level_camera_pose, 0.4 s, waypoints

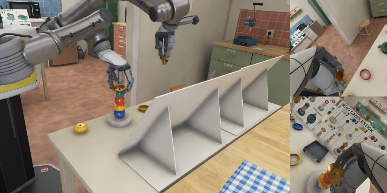R -81 317 802, 2 100 -1, 86 -2 -51, 53, tips 13 14 134, 26 83 135, 7 83 135, -11 44 70. L 99 224 952, 1 100 0, 27 0 -96, 20, tips 15 -29 134, 26 -65 136, 6 -64 135, -11 -47 60. Base. Camera 473, 2 40 92, 100 -5 0
R480579451502600499586498449053t500500500i500500500m500500500r500500500 L525556488501600500527500404020t500500500i500500500m500500500r500500500 B500500500

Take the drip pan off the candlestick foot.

R480576451502600499586498449037t500512499i499492499m500494499r500500496 L525556488501600500527500404005t499486496i498508497m500505498r500501500
